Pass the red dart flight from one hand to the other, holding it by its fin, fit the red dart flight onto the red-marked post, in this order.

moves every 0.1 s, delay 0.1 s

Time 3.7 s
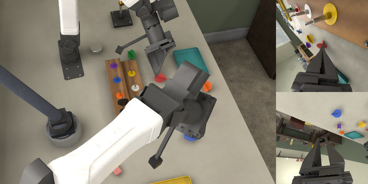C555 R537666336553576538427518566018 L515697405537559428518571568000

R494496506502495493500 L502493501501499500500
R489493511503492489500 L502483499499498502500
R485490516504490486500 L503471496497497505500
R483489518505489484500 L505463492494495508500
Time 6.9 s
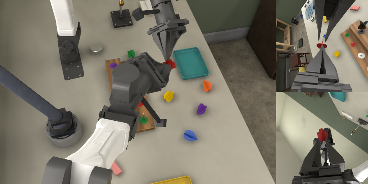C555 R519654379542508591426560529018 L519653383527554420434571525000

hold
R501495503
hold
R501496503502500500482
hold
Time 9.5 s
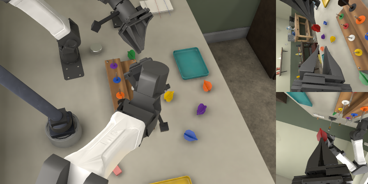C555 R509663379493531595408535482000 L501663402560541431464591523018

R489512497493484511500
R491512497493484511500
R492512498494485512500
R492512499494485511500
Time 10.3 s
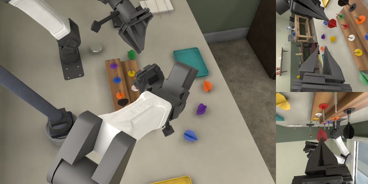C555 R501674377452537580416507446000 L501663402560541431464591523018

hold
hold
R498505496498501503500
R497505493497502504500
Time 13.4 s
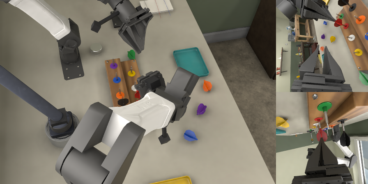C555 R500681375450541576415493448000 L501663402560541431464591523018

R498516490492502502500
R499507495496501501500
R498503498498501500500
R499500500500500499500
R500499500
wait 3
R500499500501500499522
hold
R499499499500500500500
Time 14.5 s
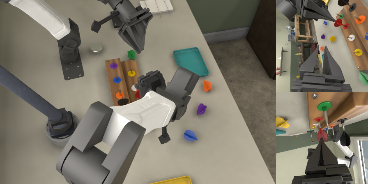C555 R500680375450540577415493448008 L501663402560541431464591523018

R498500499
R498499499
R502494497501500499500
R504489494502500499500
R506483490
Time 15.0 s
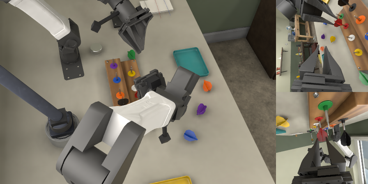C555 R501680375450540577415494448022 L501663402560541431464591523018

R511477487
R514469483
R516462480
R512462482
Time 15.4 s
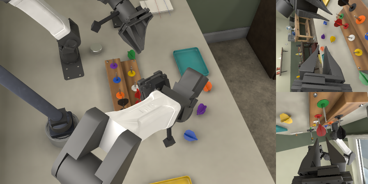C555 R505673368450541577415493448022 L501663402560541431464591523018

R508467488
R504478494
R502487498502500499500
hold
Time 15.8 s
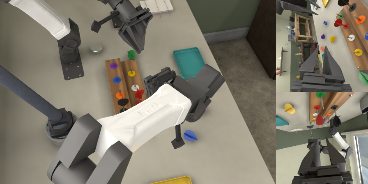C555 R507665364450540577415493448022 L501663402560541431464591523018

hold
hold
hold
hold
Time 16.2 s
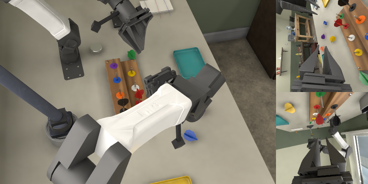C555 R507665364450540577415494448022 L501663402560541431464591523018

hold
hold
hold
hold
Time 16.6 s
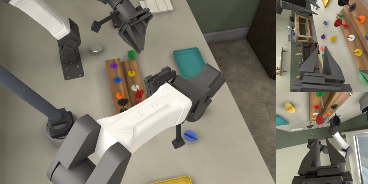C555 R507665364450540577415494448022 L501663402560541431464591523018

done
